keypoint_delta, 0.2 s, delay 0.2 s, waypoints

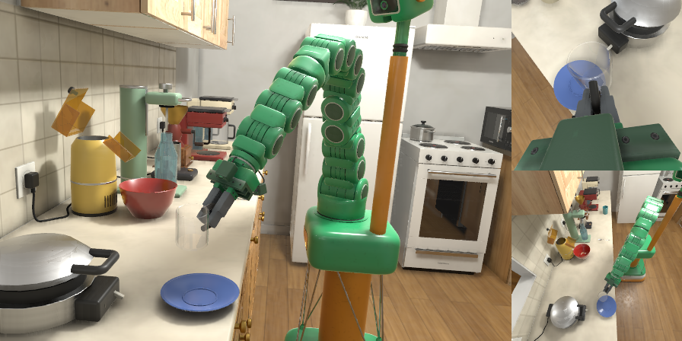R -79 291 841, -45 73 -51, -81 -11 57, 15. Camera 430, 1 22 98, 100 -6 0

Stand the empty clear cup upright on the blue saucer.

R515563485495481484519487466
